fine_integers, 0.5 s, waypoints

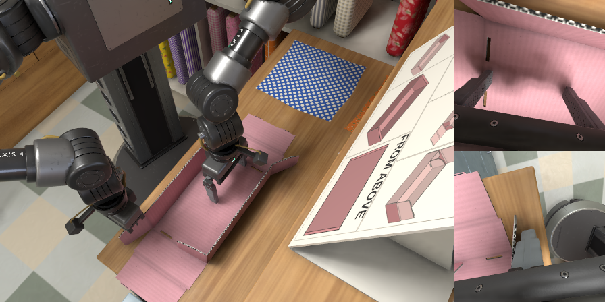R 423 -296 26, 0 0 -100, -96 -29 0, 0. L 472 -45 15, 1 0 -100, 28 -96 0, 110. Base. Camera 908 -316 887, -48 30 -83, 63 78 -8
42312,-29603,2630,25175,-18758,-2,0,47242,-4529,1477,-31086,-4446,-103,10990,0,0,0

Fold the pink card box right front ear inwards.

47170,-29862,2518,25196,-18757,-41,0,47223,-4592,262,-31091,-4487,-36,11000,-1,-1,1
